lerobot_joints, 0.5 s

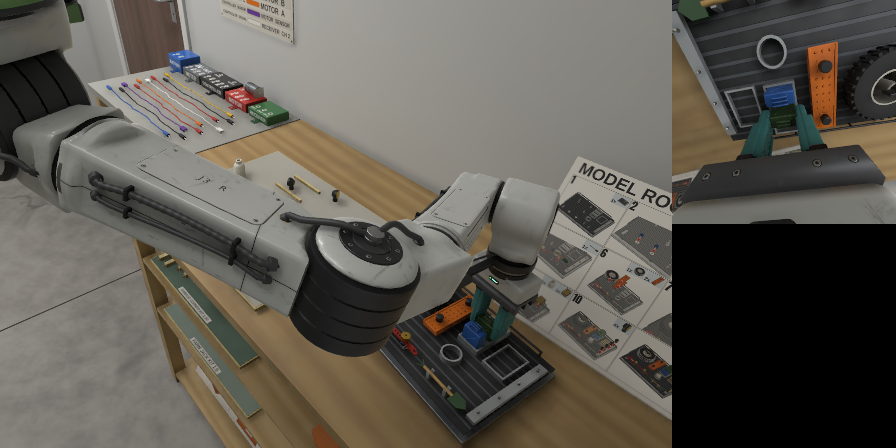R joints 71 78 -102 87 78 -78 27, 818 -325 62, 0 0 -100, 15 99 0, 34. Torso joints 469. Base. Camera 269 -532 649, 55 58 -60, 74 -67 3
{"j1.pos": 71.0, "j2.pos": 77.5, "j3.pos": -101.6, "j4.pos": 86.6, "j5.pos": 78.0, "j6.pos": -78.0, "j7.pos": 26.9, "grip.pos": 36, "t1.pos": 469.3, "forward.pos": 0.0, "left.pos": 0.0, "turn_left.pos": 0.0}

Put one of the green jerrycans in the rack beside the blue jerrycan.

{"j1.pos": 70.9, "j2.pos": 77.3, "j3.pos": -101.7, "j4.pos": 86.4, "j5.pos": 77.8, "j6.pos": -77.9, "j7.pos": 26.8, "grip.pos": 47, "t1.pos": 469.3, "forward.pos": 0.0, "left.pos": -0.2, "turn_left.pos": 0.0}
